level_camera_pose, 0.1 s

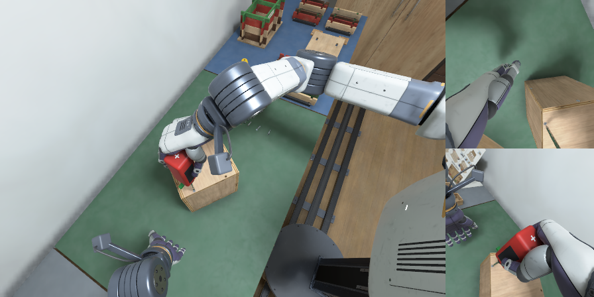R -97 421 185, -4 99 -10, -100 -3 9, 32, tips 31 25 123, 19 76 125, 4 68 125, -12 67 122, -27 69 109. L -136 574 98, 34 46 82, 40 -86 32, 29, tips 56 -104 74, 27 -143 97, 4 -153 102, -18 -145 97, -39 -120 88. Base. Camera 773, -3 88 47, 100 3 0
R476605296496599490400497509032t500500500i500500500m500500500r500500500l500500500 L466644275534546582540414532029t500500500i500500500m500500500r500500500l500500500 B500500500

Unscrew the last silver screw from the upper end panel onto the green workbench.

R476606296496599490400497509017t495535486i501478495m501488496 L466643274534546582540414532030m501500500r500500501l499497497
